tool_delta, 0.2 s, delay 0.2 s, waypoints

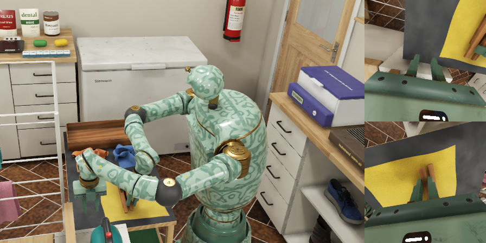R -105 1099 1247, -25 97 -8, -93 -26 -26, 14. L -243 1060 1156, 1 100 1, 96 -1 28, 30. Base. Camera 1132, 4 50 87, 100 -8 0

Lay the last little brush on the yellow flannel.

R501500502500499499486 L499500500 B500500500
